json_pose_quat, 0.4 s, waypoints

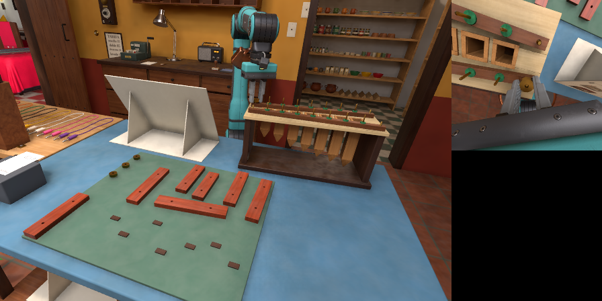R 491 37 1008, 0 0 -100, 28 -96 0, 22. Base. Camera 1351 -55 1248, -88 -1 -47, -3 100 4
{"arm": {"position": [0.491, 0.037, 1.008], "rotation": [0.001, 0.990, 0.140, 0.000], "gripper": 0.022}, "base": [0.000, 0.000, 0.000]}

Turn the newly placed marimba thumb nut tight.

{"arm": {"rotation": [0.001, 0.987, 0.159, 0.000], "gripper": 0.037}}
